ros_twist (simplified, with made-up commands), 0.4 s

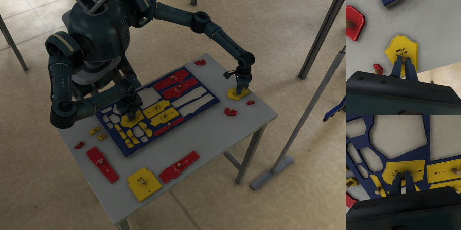R 311 -135 831, 0 0 -100, 26 97 0, 12. L 613 336 821, 0 0 -100, -65 76 0, 13. Base. Camera 1004 -690 1998, -38 47 -80, 78 63 0

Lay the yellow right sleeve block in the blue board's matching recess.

right_twist: {linear: {x: 0.000, y: 0.000, z: -0.002}, angular: {x: 0.00, y: 0.00, z: 0.00}}
right_gripper: {position: 0.024}
left_twist: {linear: {x: 0.000, y: 0.000, z: 0.000}, angular: {x: 0.00, y: 0.00, z: 0.00}}
left_gripper: {position: 0.000}
cmd_vel: {linear: {x: 0.000, y: 0.000}, angular: {z: 0.000}}
